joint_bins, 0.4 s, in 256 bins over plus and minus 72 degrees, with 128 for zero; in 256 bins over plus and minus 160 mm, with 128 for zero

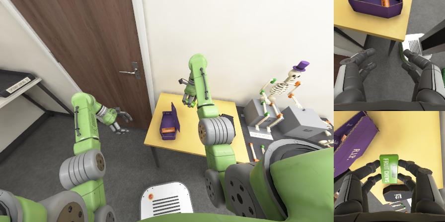R joints 4 9 91 14 64 -153 105, 558 -231 993, -1 0 -100, 71 -70 -1, 35, tips 19 -26 146, 18 26 147, -18 26 146, -18 -26 146. L joints 15 -7 93 13 95 -149 48, 493 172 920, -13 -56 -82, -99 16 5, 62, tips 18 39 146, 18 -39 147, -18 -39 147, -18 39 147. Torso joints 668. Base. Camera 109 -12 1508, 61 -10 -79, -16 -99 0

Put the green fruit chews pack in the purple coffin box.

110 151 118 116 129 128 123 41 128 128 128 128 128 128 128 128 128 128 128 128 128 128 128 128 128 128 128 124 128 128 128 128 128 128 128 128 128 128 128 128 128 128 128 128
